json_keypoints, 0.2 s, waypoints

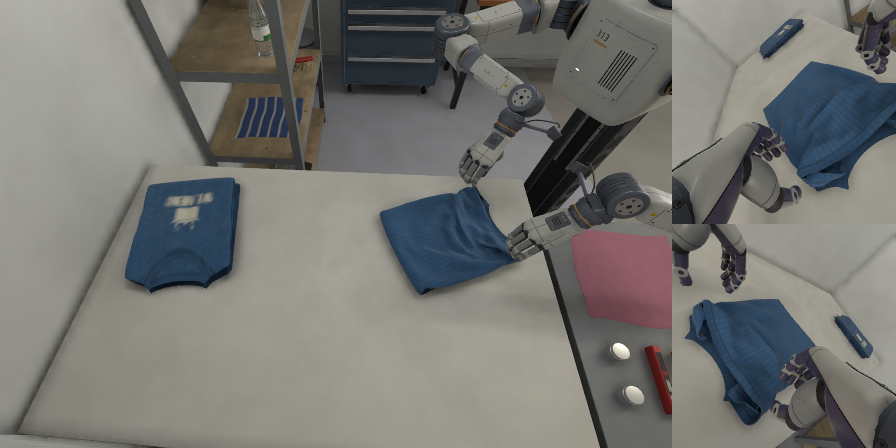R 500 44 901, 0 0 -100, 97 24 0, 31, tips 15 26 124, 21 71 125, 4 73 125, -13 74 122, -28 76 109. L 542 269 902, -2 1 -100, -95 32 2, 52, tips 15 -13 124, 21 -80 125, 4 -80 126, -13 -81 122, -27 -83 109. Base. Camera 1131 430 1641, -22 -49 -84, -89 45 -2
{"right": {"points": [499.8, 44.1, 1020.6, 475.1, 37.8, 900.5, 525.0, 50.1, 900.6], "thumb": [15.3, 25.6, 123.9], "index": [20.8, 71.4, 125.2], "middle": [4.2, 72.7, 125.1], "ring": [-12.9, 73.5, 122.1], "little": [-27.5, 75.8, 109.3]}, "left": {"points": [544.4, 268.4, 1022.1, 508.4, 280.8, 902.7, 576.3, 257.7, 901.4], "thumb": [14.8, -13.4, 124.2], "index": [20.9, -80.0, 125.3], "middle": [3.7, -80.3, 125.6], "ring": [-12.6, -80.9, 121.6], "little": [-27.3, -83.0, 109.4]}, "base": [0.0, 0.0, 0.000]}

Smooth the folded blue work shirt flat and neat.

{"right": {"points": [495.0, 42.3, 1017.5, 469.8, 29.0, 897.4, 521.0, 55.0, 897.5], "thumb": [14.6, 21.0, 124.9], "index": [20.8, 73.4, 125.7], "middle": [4.3, 73.5, 125.6], "ring": [-13.0, 73.4, 122.1], "little": [-27.4, 76.4, 109.3]}, "left": {"points": [548.3, 266.8, 1021.9, 509.6, 279.6, 903.5, 577.3, 257.2, 900.5], "thumb": [14.9, -13.8, 124.2], "ring": [-12.5, -80.4, 121.6], "little": [-27.3, -83.2, 109.3]}, "base": [-0.1, 0.2, 0.000]}
